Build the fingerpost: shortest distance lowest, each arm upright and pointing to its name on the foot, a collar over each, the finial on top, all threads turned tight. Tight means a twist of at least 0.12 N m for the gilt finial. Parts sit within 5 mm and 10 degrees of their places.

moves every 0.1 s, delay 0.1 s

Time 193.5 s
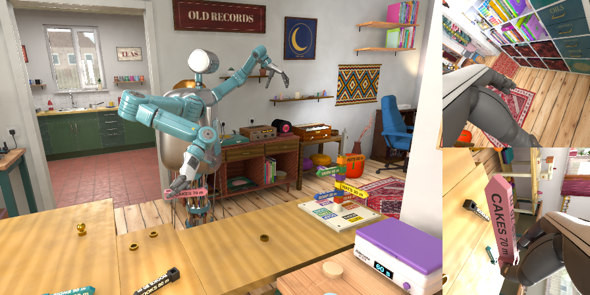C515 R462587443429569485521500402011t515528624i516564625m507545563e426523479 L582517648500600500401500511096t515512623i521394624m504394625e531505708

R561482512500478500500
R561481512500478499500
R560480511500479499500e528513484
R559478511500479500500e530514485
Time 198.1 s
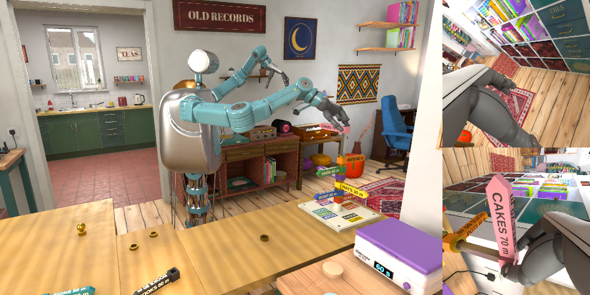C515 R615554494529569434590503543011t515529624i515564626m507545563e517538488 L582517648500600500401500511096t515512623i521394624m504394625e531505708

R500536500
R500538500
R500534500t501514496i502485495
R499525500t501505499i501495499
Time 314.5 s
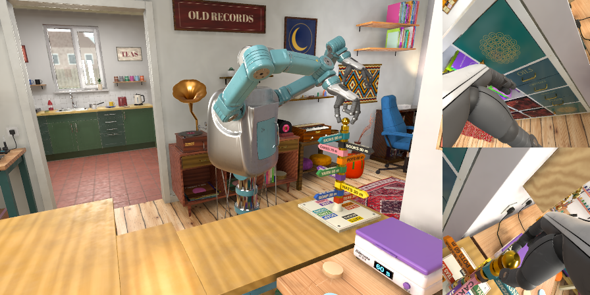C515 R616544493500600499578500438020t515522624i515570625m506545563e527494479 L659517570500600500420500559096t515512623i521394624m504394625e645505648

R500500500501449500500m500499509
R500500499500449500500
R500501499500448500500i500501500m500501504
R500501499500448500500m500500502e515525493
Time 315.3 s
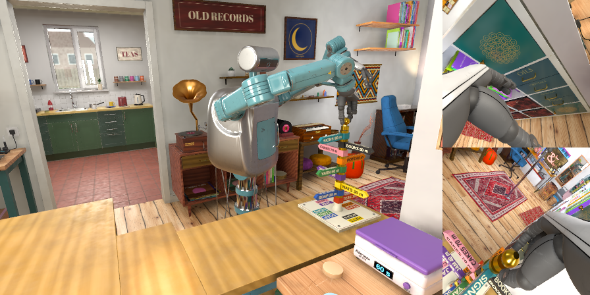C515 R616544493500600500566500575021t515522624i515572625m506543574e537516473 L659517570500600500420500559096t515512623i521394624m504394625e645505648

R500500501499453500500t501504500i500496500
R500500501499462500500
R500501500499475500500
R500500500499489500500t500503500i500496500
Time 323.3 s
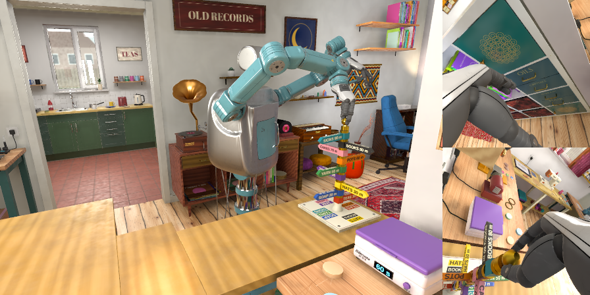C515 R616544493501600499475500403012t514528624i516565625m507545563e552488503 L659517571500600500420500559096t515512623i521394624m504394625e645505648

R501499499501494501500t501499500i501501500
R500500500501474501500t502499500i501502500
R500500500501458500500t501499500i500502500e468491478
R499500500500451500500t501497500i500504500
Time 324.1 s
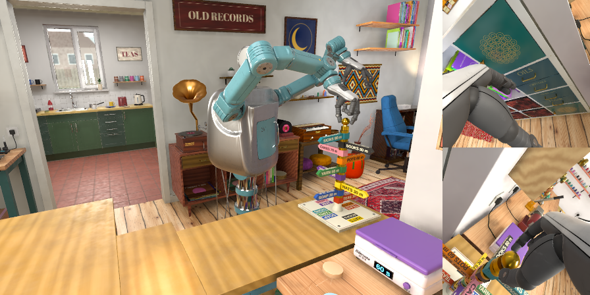C515 R616544493500600500563500422021t515522624i516569625m507545563e530489484 L659517570500600500420500560096t515512623i521394624m504394625e645505648

R499500500500448500500t500500501m500499509e473527472
R499501499500449500500i500501500
R500500499500450500500i500501500m499500504
R501500499500450500500m499500502
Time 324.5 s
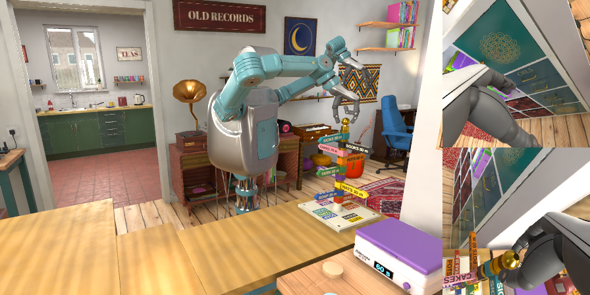C515 R616544493500600500599500487021t515521624i515571625m507543572e522501473 L659517570500600500420500559096t515512623i521394624m504394625e645505648

R501501499500449500500m500500502e512529490
R500501499500448500500
R500500500500448500500
R500500501499447500500e541514510
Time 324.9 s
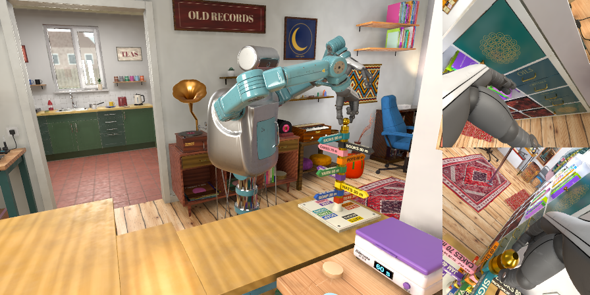C515 R616544493500600500581500558021t515521625i516572625m506543574e531513471 L659517570500600500420500559096t515512623i521394624m504394625e645505648

R501501501499447500500
R501500501499451500500t500505500i500497500
R500501501499460500500
R499500500499472500500t500505500i500496500
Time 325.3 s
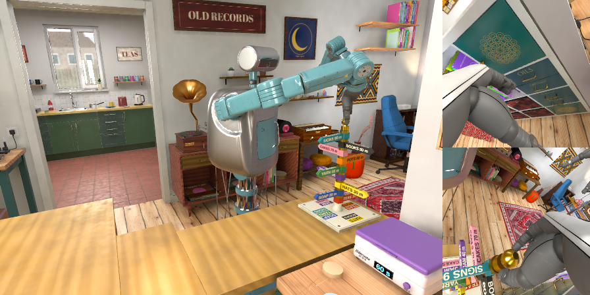C515 R616544493501600501522499598019t515523625i516570625m507543574e550516481 L659517570500600500420500559096t515512623i521394624m504394625e645505648

R499500500499486501500t500505500i500496500
Rt499500500
Rt501510497i501492498m500500499
Rt502523492i503480493m500500497
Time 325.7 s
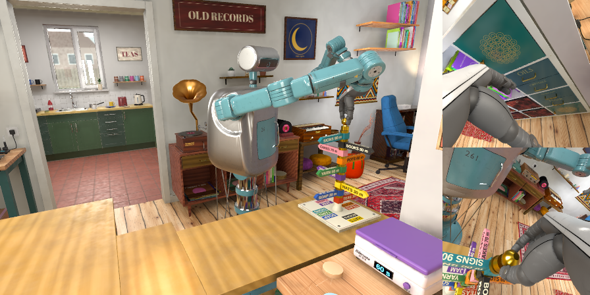C515 R616544493500600501503499600015t515526625i515568625m507543574e554516485 L659517570500600500420500559096t515512623i521394624m504394625e645505648

R500500500499504500500t504534486i505469487
R500499500500512500500m500500497e485496490
R500499500500521500500t503533487i505469487m500500497
R500499500500530500500m500500497
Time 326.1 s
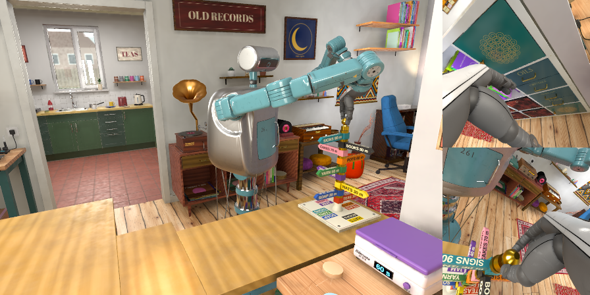C515 R616544493500600500515500599011t516529624i515566625m507543571e549515480 L659517570500600500420500559096t515512623i521394624m504394625e645505648

R500499500500536500500m500500497
R500499500500539499500m500500497
R500499500500539499500e463490487
R500499500501539500500m500500497
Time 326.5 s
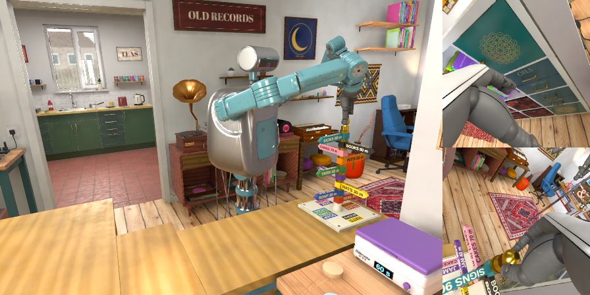C515 R616544493500600499563501578011t516529624i515566625m507543567e533513472 L659517570500600500420500560096t515512623i521394624m504394625e645505648

R501499500501539500500
R501499500500539499500
R501499500500539499500m500501498e482477505
R501499500501540500500t504528489i505474490
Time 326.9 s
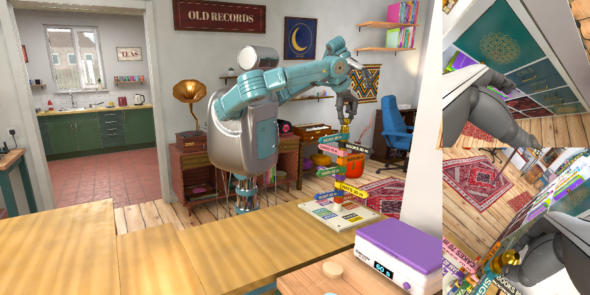C515 R616544493500600499595500531011t513529624i515566625m507543565e523506471 L659517570500600500420500559096t515512623i521394624m504394625e645505648

R501499499501540500500t507527490i504476491m500501498
R501500499500485500500
Rt512526491
R500500499500479499500t513527490
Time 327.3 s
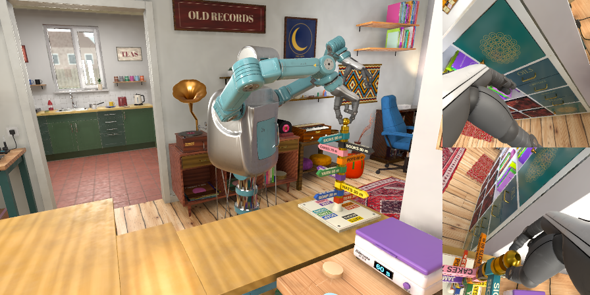C515 R616544494499600500599501514012t510529624i518565625m507545563e523505472 L659517571500600500420500559096t515512623i521394624m504394625e645505648

R500500500
hold
R500500500500503500500t508532487i503472489
R500500500500509500500t509534485i503471487
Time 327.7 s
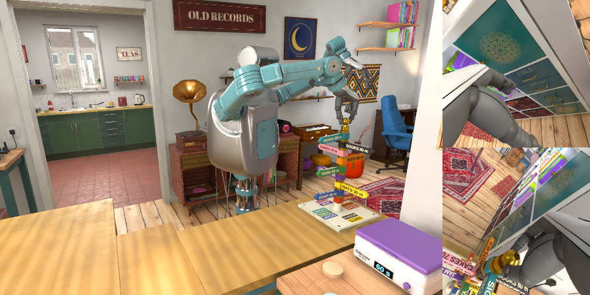C515 R616544493500600499597500523012t513528624i517565625m507545563e523505472 L659517570500600500420500559096t515512623i521394624m504394625e645505648

R500500501500513500500
R500500501500515500500t510533486
R501500501500515500500i501470486
R501500501500514500500
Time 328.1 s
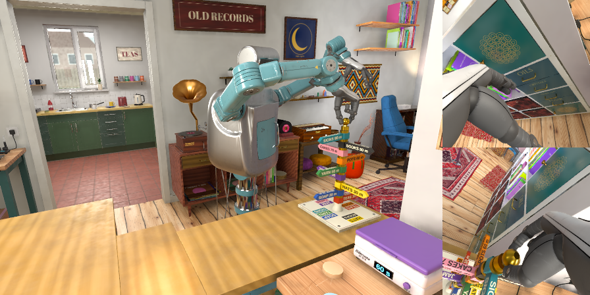C515 R616544493500600499600500505011t511529624i521565625m507545563e522502473 L659517570500600500420500559096t515512623i521394624m504394625e645505648

R500500501500514500500t514533486
R500500499500499500500t517533486i503472488
Rt520534486
hold
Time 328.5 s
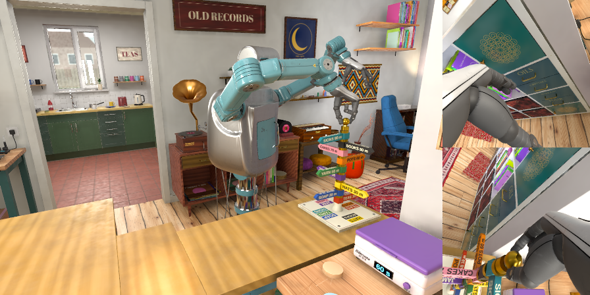C515 R616544494500600499600499499011t508529623i517565624m507545563e522502473 L659517571500600500420500559096t515512623i521394624m504394625e645505648

hold
Rt518534485i502471487
Rt515530489i501475490
Rt507513497i500489497
R500499500t501500500i501500500
R500497500t500499500i500501500
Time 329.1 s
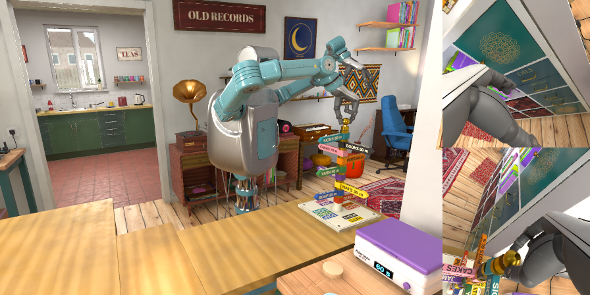C515 R616544493500600499600500500012t509529624i519565625m507545563e522502473 L659517570500600500420500559096t515512623i521394624m504394625e645505648

R500496500t501498500i500502500
R500493500t501498500i500502500
R500491500t501496500i500504500m500500501
R500485501t503488500i499511500m500499505
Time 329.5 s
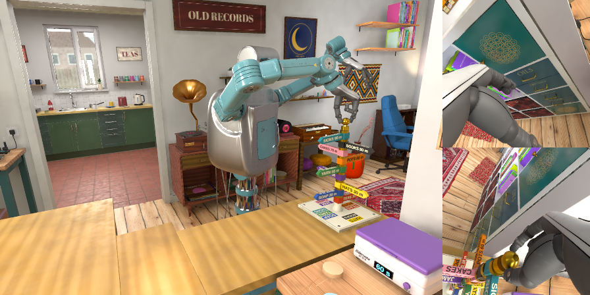C515 R616542493501600499600499499016t509526624i519568625m507545563e522501473 L659517570500600500420500559096t515512623i521394624m504394625e645505648

R500477501t504484500i498517500m500499506
R495473507t504486500i497514500m499500507
R489472514t503492500i497507500m499500506e493485507
R484477521m500500505e489485507
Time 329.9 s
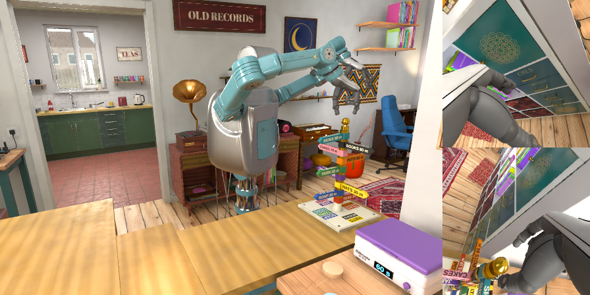C515 R614533495500600499600500499038t513511624i516584625m506544569e521497475 L659517570500600500420500559096t515512623i521394624m504394625e645505648

R481483525m500500504e488487506
R484490521
R490494514
R495498507
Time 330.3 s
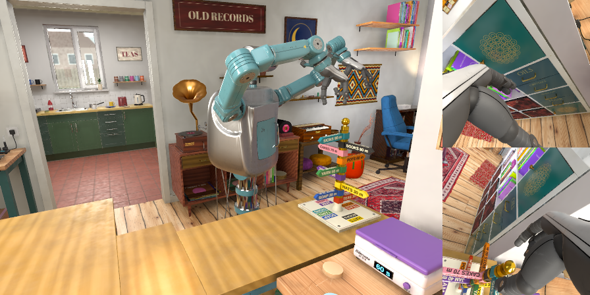C515 R607526504501600499600499499041t515509624i515584625m506544574e517493477 L659517570500600500420500559096t515512623i521394624m504394625e645505648

hold
hold
hold
hold
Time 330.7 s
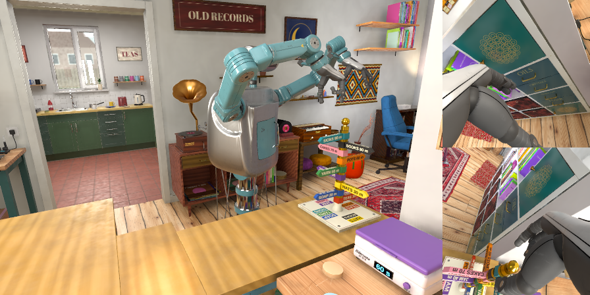C515 R606526505501600499600499499041t515509624i515584625m506544574e516493477 L659517570500600500420500559096t515512623i521394624m504394625e645505648

hold
hold
hold
hold
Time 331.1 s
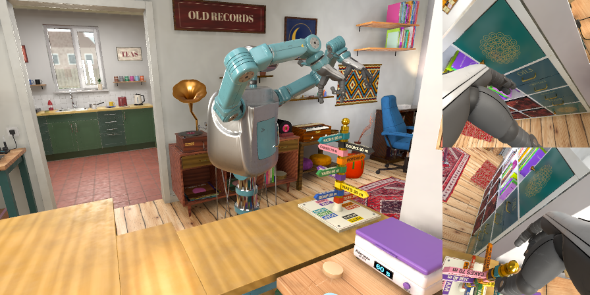C515 R606526505500600499600500499041t515509624i515584625m506544574e516493477 L659517570500600500420500559096t515512623i521394624m504394625e645505648

hold
hold
hold
hold
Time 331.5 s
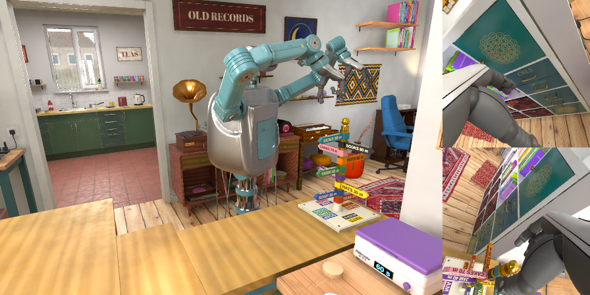C515 R606526505500600499600500499041t515509624i515584625m506544574e516493477 L659517570500600500420500559096t515512623i521394624m504394625e645505648

done
